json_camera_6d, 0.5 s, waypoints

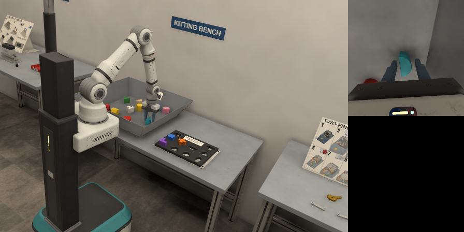R -166 25 1969, -14 89 44, 90 29 -32, 44. Base. Camera 945, 13 -89 -44
{"arm": {"position": [-0.166, 0.025, 1.969], "rotation": [0.411, -0.351, 0.842, 0.901, 0.294, -0.318], "gripper": 0.044}, "base": [0.000, 0.000, 0.000]}

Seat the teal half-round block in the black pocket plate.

{"arm": {"position": [-0.166, 0.025, 1.969], "rotation": [0.411, -0.350, 0.842, 0.901, 0.294, -0.317], "gripper": 0.000}, "base": [0.000, 0.000, 0.000]}
